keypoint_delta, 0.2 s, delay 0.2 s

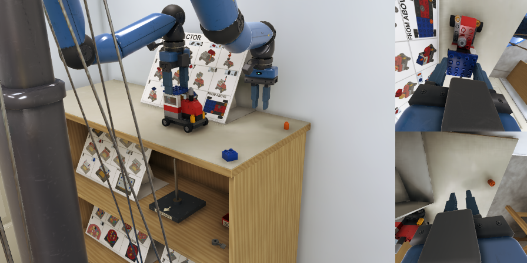R 192 387 1223, 0 100 0, 90 0 -45, 24. L -78 333 1255, 0 100 0, -65 0 -76, 63. Base. Camera 458, -1 36 93, 100 3 0

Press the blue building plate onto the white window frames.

R500500500 L500507500507500508494500493 B500500500
